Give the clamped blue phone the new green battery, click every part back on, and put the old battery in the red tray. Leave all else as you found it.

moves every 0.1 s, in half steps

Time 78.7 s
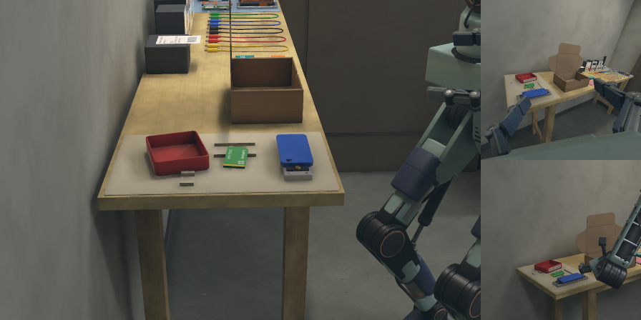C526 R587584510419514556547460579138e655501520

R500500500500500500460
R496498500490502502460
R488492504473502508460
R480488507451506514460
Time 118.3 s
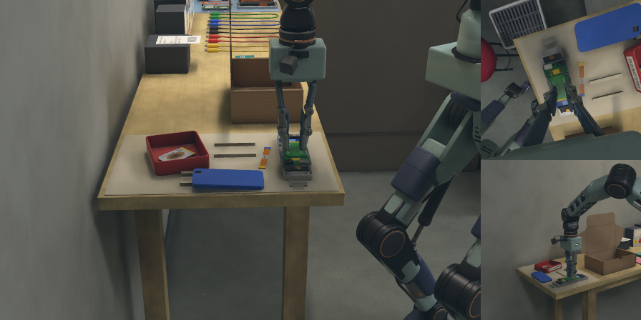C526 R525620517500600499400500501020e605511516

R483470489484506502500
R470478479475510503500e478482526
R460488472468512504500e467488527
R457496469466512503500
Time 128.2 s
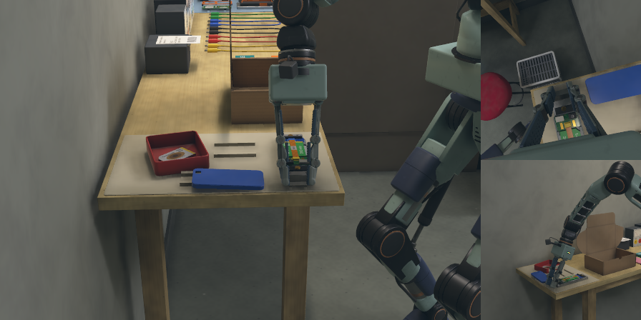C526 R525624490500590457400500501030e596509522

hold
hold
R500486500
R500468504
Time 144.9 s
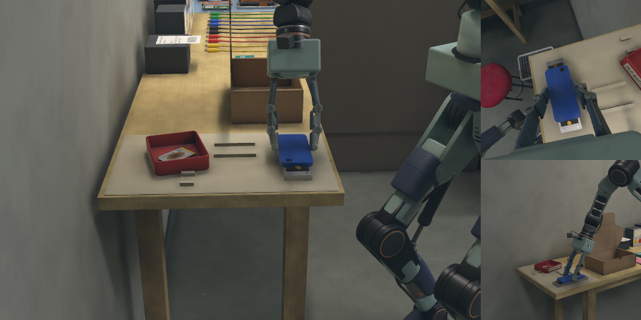C526 R525621516499588453400499500058e591503532

R500498500
hold
hold
R500498500503500499526
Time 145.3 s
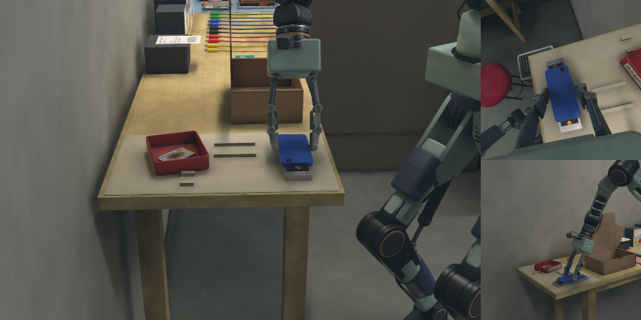C526 R525621516500589454400499500058e592503532

hold
hold
hold
hold
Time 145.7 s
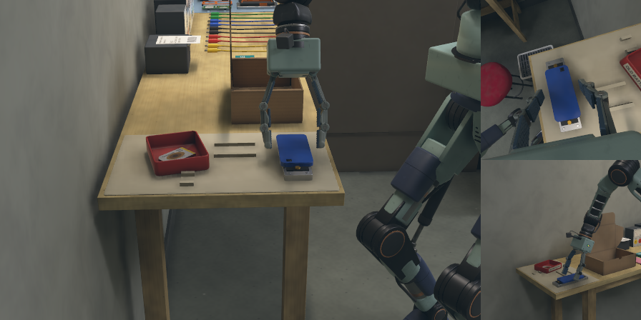C526 R525620516500589455400500500084e592503532

hold
R502488501
R502466501
R510438506e532466516
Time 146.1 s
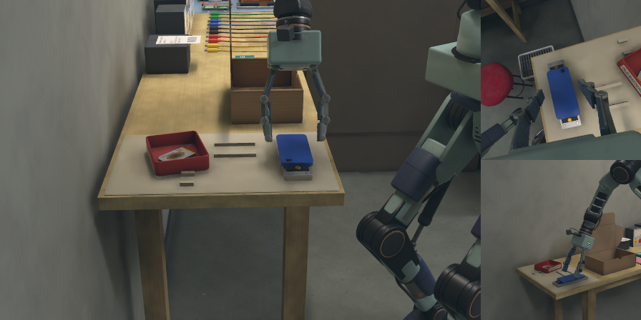C526 R525615517500589455400500500084e594501533

R524416514e551452528
R533416520e556448536
R535434521e548456535
R524462514
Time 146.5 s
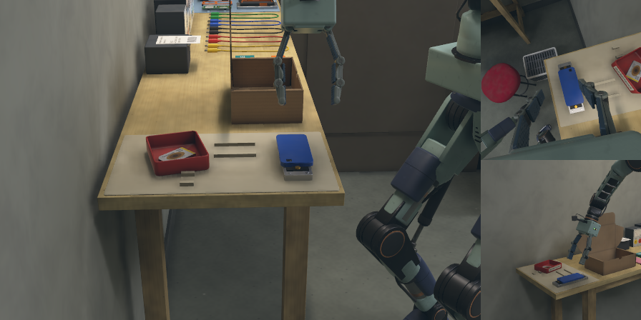C526 R531600520499589455400499500084e605490540

R511486505
R502498501
hold
hold
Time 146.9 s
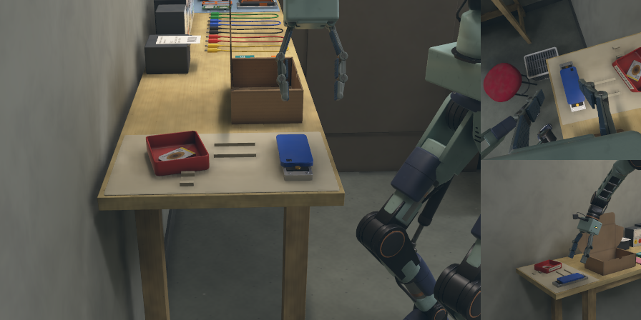C526 R533598521500589455400500500084e607489541

hold
hold
hold
hold
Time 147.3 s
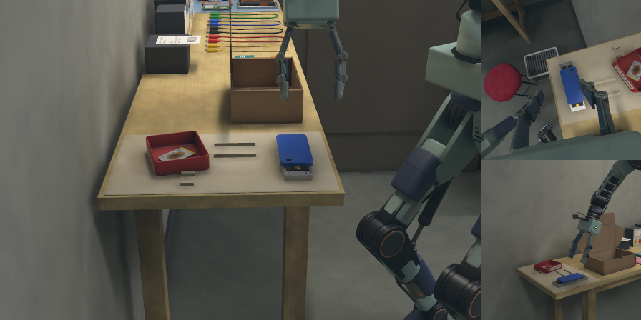C526 R533598521500589455400500500084e606489541

hold
hold
hold
hold
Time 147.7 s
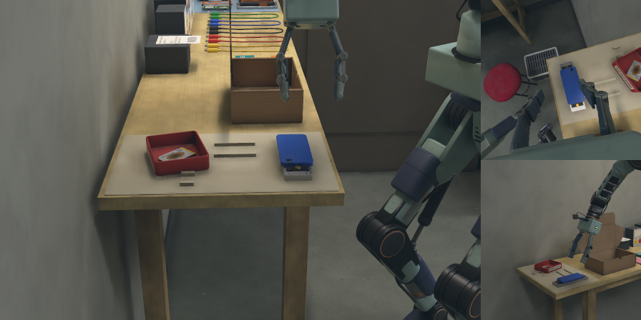C526 R533598521500589455400500500084e606489541

done
